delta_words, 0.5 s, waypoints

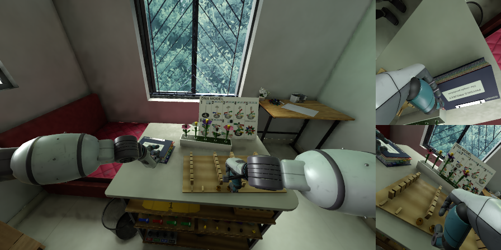R 191 516 343, -1 100 1, 4 -1 100, 14, tips 24 34 133, 26 82 135, 9 54 93. L -170 489 519, 24 25 94, -19 -94 30, 0, tips 21 -43 153, 24 -73 155, 9 -54 93. Base. Head 0 32. Camera 572, 0 53 85, 100 0 0

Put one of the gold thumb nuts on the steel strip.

R right 7 down 51 near 5 cw 3 tipright 1 open 1t500500500i499500500m500500500 L right 0t500500500i500500500m500500500 B500500500 E500501
